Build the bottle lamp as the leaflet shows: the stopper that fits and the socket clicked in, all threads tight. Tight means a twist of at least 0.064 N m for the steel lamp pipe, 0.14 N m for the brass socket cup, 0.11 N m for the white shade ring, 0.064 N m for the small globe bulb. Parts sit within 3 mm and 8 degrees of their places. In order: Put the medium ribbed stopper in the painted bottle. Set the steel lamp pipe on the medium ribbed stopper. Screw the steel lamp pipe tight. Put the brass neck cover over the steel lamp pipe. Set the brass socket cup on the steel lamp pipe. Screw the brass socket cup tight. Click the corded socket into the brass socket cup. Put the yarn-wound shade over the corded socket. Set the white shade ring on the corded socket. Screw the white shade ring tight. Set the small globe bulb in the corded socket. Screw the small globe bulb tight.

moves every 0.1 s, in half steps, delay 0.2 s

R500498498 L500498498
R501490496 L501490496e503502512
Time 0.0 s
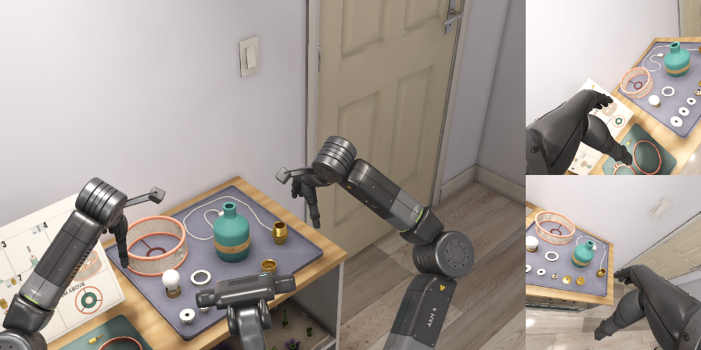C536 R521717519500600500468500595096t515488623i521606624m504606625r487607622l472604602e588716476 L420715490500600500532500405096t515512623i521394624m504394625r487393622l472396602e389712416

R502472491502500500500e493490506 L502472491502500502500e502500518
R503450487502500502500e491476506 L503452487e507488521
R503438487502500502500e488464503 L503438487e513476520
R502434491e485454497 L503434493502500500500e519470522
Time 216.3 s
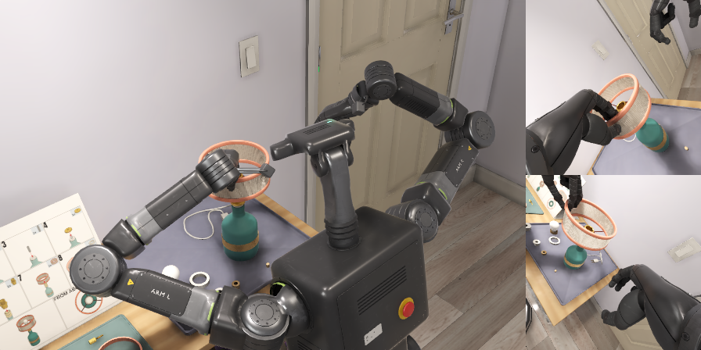C536 R541712576500600499409500542046t515517624i524577625m506578625r490540566l479540559e628707577 L477715542498595533499532405002t515463624i523447625m505446625r490457556l478458551e417706461

L502504498
hold
L499500496
hold
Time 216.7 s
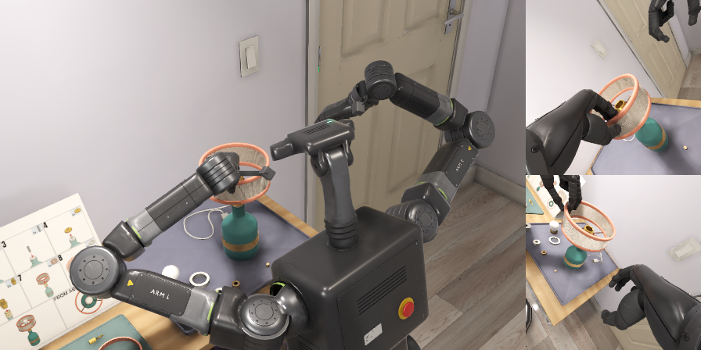C536 R541712576500600499409500542046t515517624i524577625m506578625r490540566l479540559e628707577 L478717542498595532499532405002t515463624i523447625m505446625r490457556l478458551e417707461

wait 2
Rt500498501i500503501
Rt500486501i500517499m500509500r500499505l500499501
Rt500468497i499535492m500527497r498509529l500499516
Rt500457487i497544484m499538491r495545547l497520540
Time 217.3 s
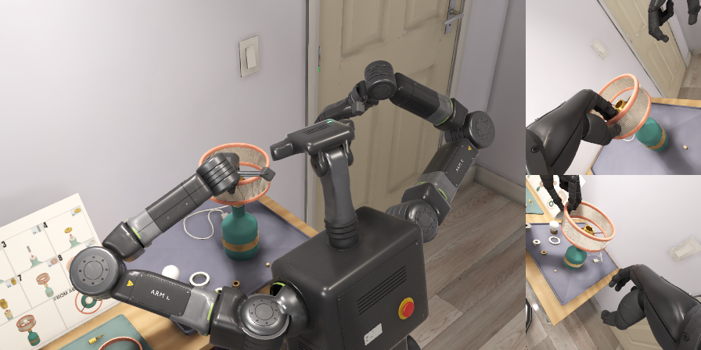C536 R541712576500600499409500542049t515515625i524579626m506578625r490540566l479539559e628707577 L478717542498595532499532405002t515463624i523447625m505446625r490457556l478458551e417708461

Rt500463482i497531486m498540484r494576536l492562538
Rt498479486i498518489r498573510l490583506
Rt500491492m499514492r502548490l494560487
Rt501497497m500505497r503521491l499525484
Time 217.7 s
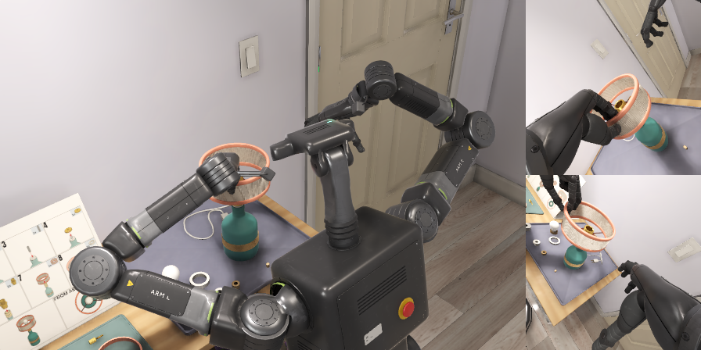C536 R541712576500600499409500542096t515469612i521625611m504622613r484598616l473579606e628707577 L478717542498595532499532405002t515463624i523447625m505446625r490457556l478458551e417708461

Rr502509495l501507493
R489508498495500503500t501505504i500494505m500494505r501494505l502497503 Lt502490497i499505498m500506497
R471526498484502510500t500511509i500489510m500488510r500487510l502492508 L500496498t499500500i500501500m500501500
R451548501473504516500t500512509i500488509m500488509r500488509 Lt500501500i500499500m500499500
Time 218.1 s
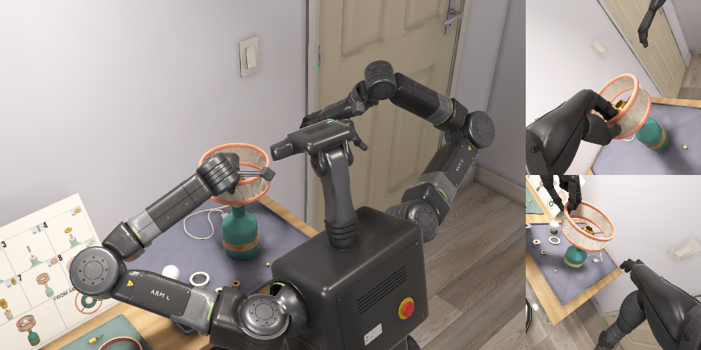C536 R541712576500600499409500542096t515464607i521629608m504630609r487630605l470623586e628707577 L478717542498595532499532405002t515463624i523447625m505446625r490457556l478458551e417708461

R435564502462506523500t500509506i500494504m500494504r500495504l501496503 L500494498t500501500i500499500m500498500
R425576504457506526500t500503503i500497501m500499500r500498502l500498501 Lt501502499i500498499m500498499
R419582504453508527500t500500499i500496502m500499500r500499501 Lt501502500i500497500m500498500
R416582502453508529500t500496497i500498502m500498502 L502482498t501509500i500489500m500491500r500501502l500501503e502488498
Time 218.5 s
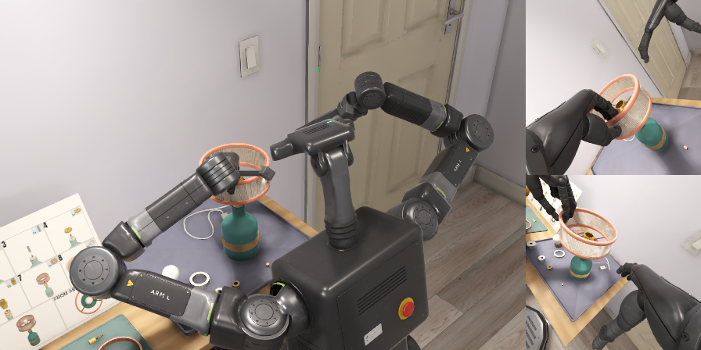C536 R530722576488597480411499545096t515477617i521617617m504618618r487618615l472614595e628711579 L477717542498595533499533405006t514465624i523445626m505443626r490457556l478458551e417707461

R414584501451508529500t500500499 L501456496i500489500m500491500r500502506e508472500
R414586501452508531500t500504502m500499500 L488442484498498498500t500504500i500494500m501495500r500501505l501502506
R414586501451508529500t500513505i500494502m500497500 L465450461491496498500t500506500i500493500m501494500r500501503l500501503
R416584498453508529500t500501501i500500499m500500501e459526530 L442478441487492499500t500510500i500490500m501489500r500500502l500500503
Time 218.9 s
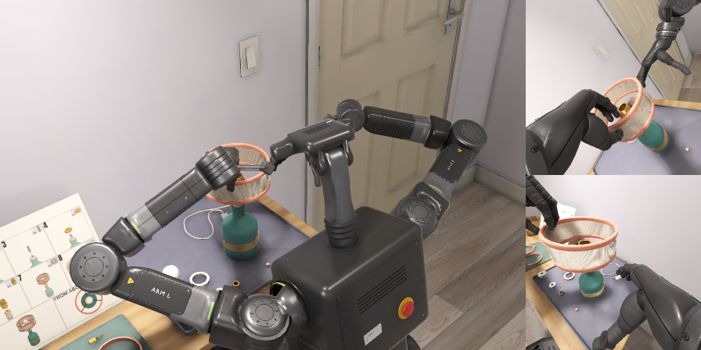C536 R513739576470582451413498550096t515476616i521615619m504617619r487617616l472613595e626717581 L478711542498595533499533405023t515473624i523435625m505435625r490459560l478459554e418705461

R417580494455508527500i500502499m500500501l500499502 L426514433485492497500t500515500i500485500m500485500r500500502l500500502
R425572496461508525500m500501500 L426556445483490498500t500516500i500485500m500484500r500500502
R436562496464506522500l500501500 L437582467483490498500t500510500r500500502e486544439
R450554497471506519500l500501499 L455602490481490498500r500500502l501500501e489542459
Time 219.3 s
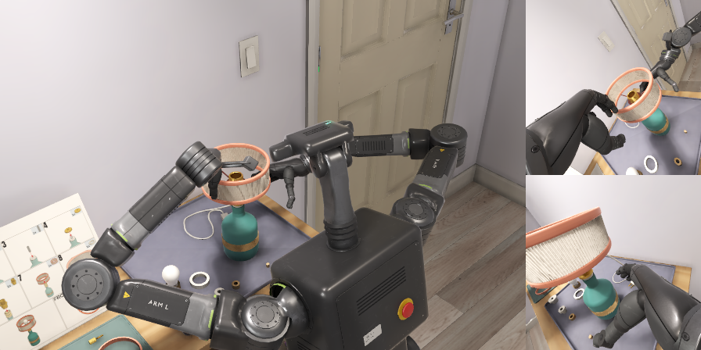C536 R497754574455556431416499554096t515479618i521615618m504616620r487617616l472613596e618722586 L466710531498597524504524403048t515485624i523422626m506422626r490459563l478460558e416705451

R462542496476506513500e467572507 L469608509483492498500
R474530495484504510500 L480614519483492498500r500501501
L483612524483492498500r500501501l500501501
R496500499 L486614521484492500500
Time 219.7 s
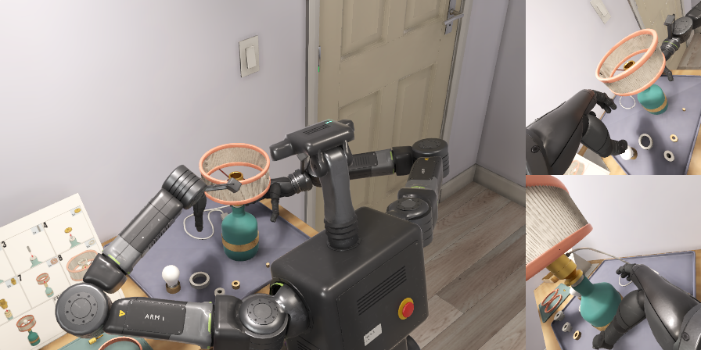C536 R487764574447536423418500557096t515478618i521616618m504616619r487617616l472612597e610735590 L457730530499599513511513401063t515492624i523415625m506414625r490459565l479460559e414714443

L487616517485492499500
L488612511489494498500
R502498498 L487608507496496499500e500546492
L488596503
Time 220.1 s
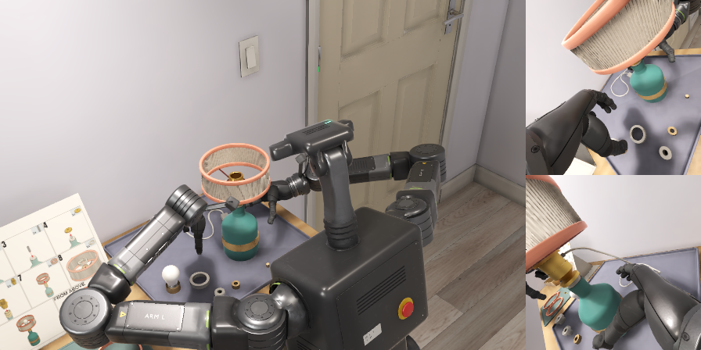C536 R485765574446534423418500557096t515478618i521616618m504616619r487617616l472612597e609739590 L454753534500600501516502401063t515492624i523415625m506414625r490460566l479461560e413723446

L491582498
L495568497
L495552497
L498536498
